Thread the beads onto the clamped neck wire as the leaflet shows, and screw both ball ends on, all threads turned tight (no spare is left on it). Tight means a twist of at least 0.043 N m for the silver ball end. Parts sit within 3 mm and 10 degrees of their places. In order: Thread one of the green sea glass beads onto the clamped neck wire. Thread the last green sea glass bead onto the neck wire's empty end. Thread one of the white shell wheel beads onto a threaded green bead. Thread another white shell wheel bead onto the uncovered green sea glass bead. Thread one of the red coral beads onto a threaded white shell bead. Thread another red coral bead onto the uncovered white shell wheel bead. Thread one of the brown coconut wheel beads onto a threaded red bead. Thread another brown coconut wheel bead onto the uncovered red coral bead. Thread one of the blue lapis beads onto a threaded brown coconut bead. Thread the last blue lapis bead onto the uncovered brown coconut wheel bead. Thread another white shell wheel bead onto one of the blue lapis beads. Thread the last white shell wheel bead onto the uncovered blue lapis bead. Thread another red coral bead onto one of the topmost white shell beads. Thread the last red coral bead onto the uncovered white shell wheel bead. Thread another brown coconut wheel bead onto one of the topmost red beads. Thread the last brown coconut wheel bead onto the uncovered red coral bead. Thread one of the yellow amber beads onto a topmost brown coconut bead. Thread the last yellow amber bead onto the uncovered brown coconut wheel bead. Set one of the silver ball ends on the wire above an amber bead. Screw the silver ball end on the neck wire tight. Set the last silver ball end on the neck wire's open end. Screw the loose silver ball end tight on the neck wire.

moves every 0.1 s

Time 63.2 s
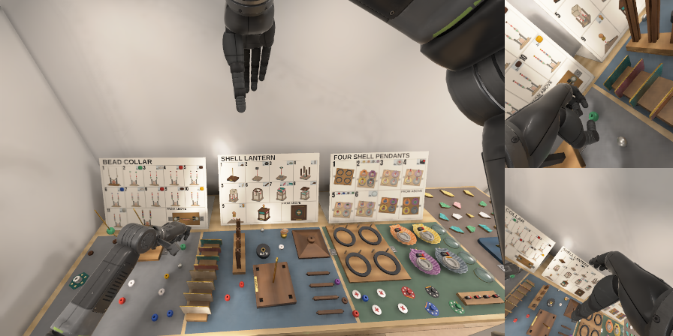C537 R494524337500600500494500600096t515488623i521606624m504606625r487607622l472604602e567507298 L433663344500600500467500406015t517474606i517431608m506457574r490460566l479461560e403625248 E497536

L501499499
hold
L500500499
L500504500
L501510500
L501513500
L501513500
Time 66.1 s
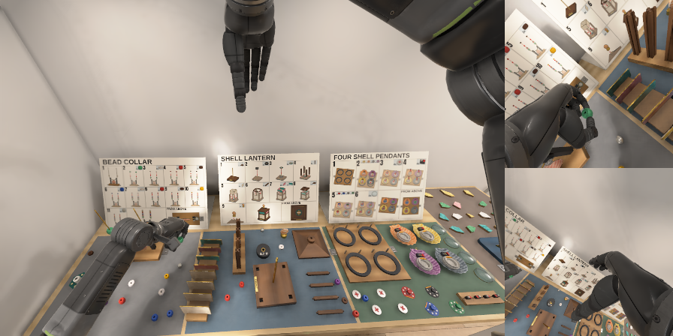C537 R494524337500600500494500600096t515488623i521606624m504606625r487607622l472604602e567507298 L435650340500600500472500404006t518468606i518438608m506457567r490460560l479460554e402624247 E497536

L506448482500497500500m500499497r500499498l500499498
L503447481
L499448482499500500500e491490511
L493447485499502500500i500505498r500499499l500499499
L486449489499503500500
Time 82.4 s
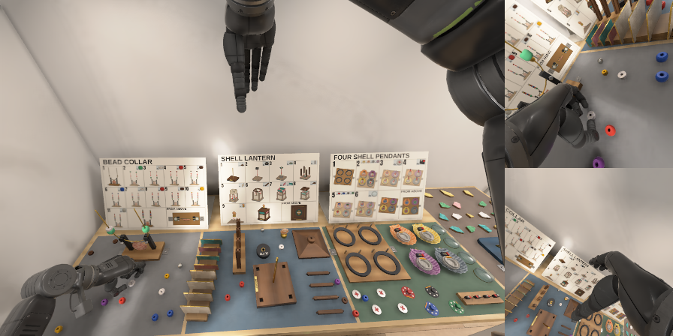C537 R494524337500600500494500600096t515488623i521606624m504606625r487607622l472604602e568507299 L400667313500600500444500417014t517474606i517432608m507457574r490459566l479461560e396622219 E497536

L501510500
L501505500
hold
L501501500
Le503503501
hold
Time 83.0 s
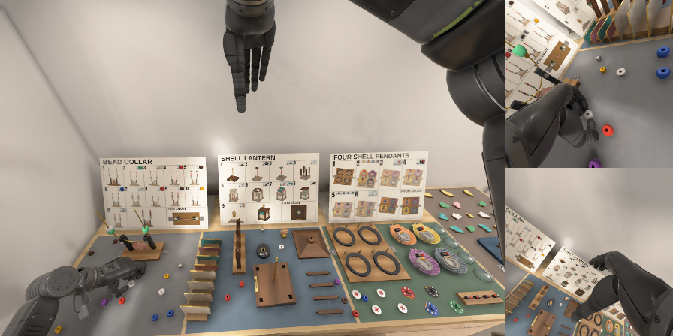C537 R494524337500600500494500600096t515488623i521606624m504606625r487607622l472604602e568507299 L400670314500600500444500417014t517474606i517433607m507457574r490459566l479461560e397623220 E497536

hold
hold
Lt500495500i500504500
hold
hold
Li500504501
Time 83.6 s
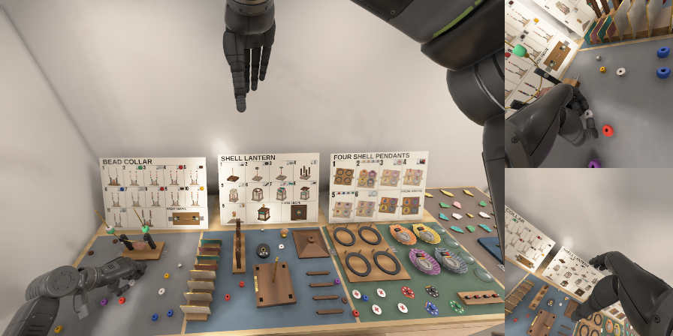C537 R494524337500600500494500600096t515488623i521606624m504606625r487607622l472604602e567507299 L400670314500600500444500417008t517470606i518436607m507457574r490459566l479461560e397623220 E497536

Li500504501
Lt500498500
Lt500497500i500505500
Lt500501500i500501500
Lt501499499i501503499m500500498r500500498l500499498
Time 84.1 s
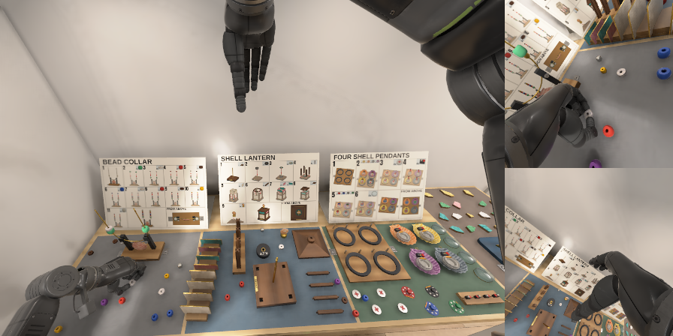C537 R494524337500600500494500600096t515488623i521606624m504606625r487607622l472604602e567507298 L400670314500600500444500417006t517469607i518439608m507457574r490459566l479461560e397623220 E497536

Lt501498498i501503498m500500497r500500497l501500497
L500497499t501496498i501504498m500500497l501499497
L501491499i500504499m500500497r500500497l501499497
L501480500500499500500t500497499m500500497r500500497
L501468501500498500500m500500497l500500498
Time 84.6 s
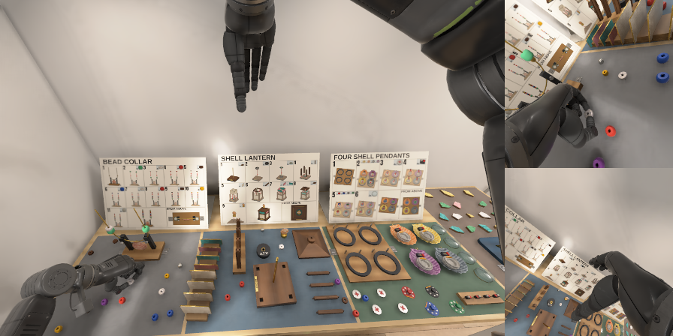C537 R494524337500600500494500600096t515488623i521606624m504606625r487607622l472604602e568507298 L400665313500600500444500417005t518468606i518439608m507456569r490459562l479460555e396622219 E497536

L500458502500496500500m500500497r500500497l500500498
L501451503500494500500
L501446504500491500500m500500497r499499497l500499498e490493507
L502445504500490500500e491493511
L502447505500490500500
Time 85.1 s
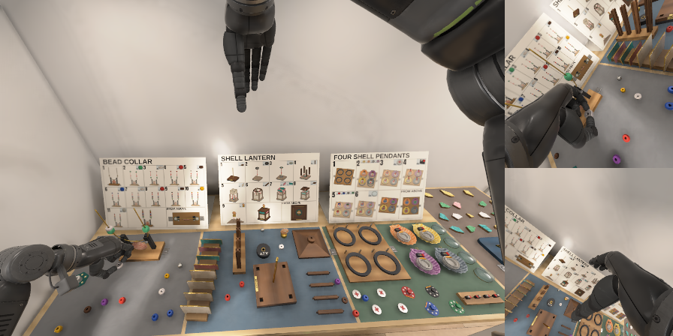C537 R494524337500600500494500600096t515488623i521606624m504606625r487607622l472604602e568507299 L400639315500600500456500410005t518468606i518439608m507456565r490459558l479459553e391618222 E497536

L503447507500491500500
L505448510499492500500
L507448514499495500500
L510452520500497500500
L513457527500500500500e491482545
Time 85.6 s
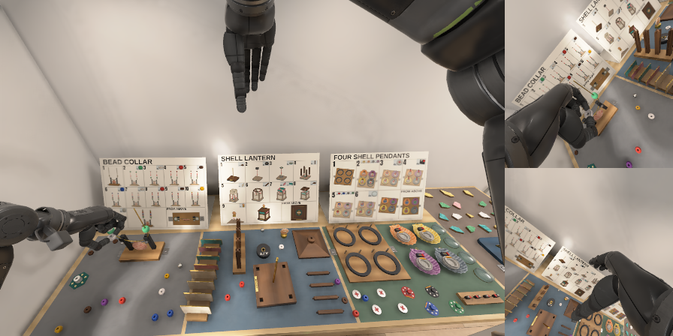C537 R494524337500600500494500600096t515488623i521606624m504606625r487607622l472604602e568507298 L403614322500600500466500406004t518468606i518439608m507456565r490459558l479459552e383610236 E497536

L515466532
L515476534500502500500
L514486532501502500500
L512493526
L509497519501501499500
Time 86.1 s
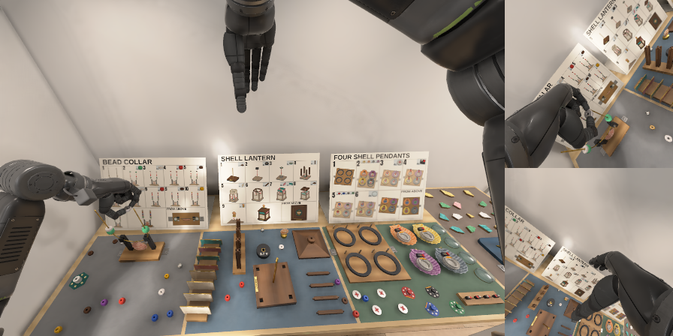C537 R494524337500600500494500600096t515488623i521606624m504606625r487607622l472604602e568507298 L409605338500600500463500407004t518468606i518439608m507456565r490459558l479459552e384604256 E497536

L506500511
L504500506
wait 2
L501499499
hold
L501500499
